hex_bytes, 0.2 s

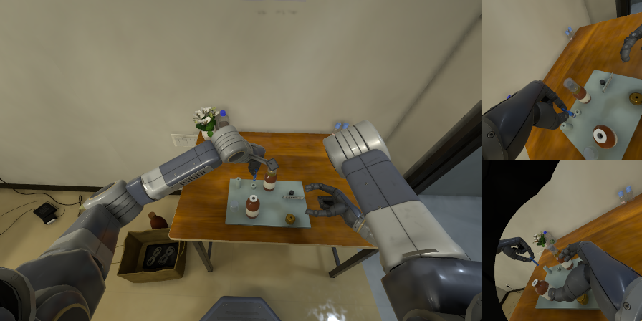R 216 520 307, -94 26 21, 21 0 98, 68, tips 15 5 124, 24 88 126, 6 89 125, -10 40 66, -21 39 60. L 48 502 411, 1 100 1, -53 1 -85, 0, tips 15 -39 124, 17 -55 126, 6 -44 64, -10 -41 57, -22 -41 52. Base. Camera 692, 0 74 67, 100 0 0

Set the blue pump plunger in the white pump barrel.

8027FB7FF8008008004958008008008008008008008008008008008008008008008DC9B37F1800800800FFF800800800800800800800800800800800800800800800800800800
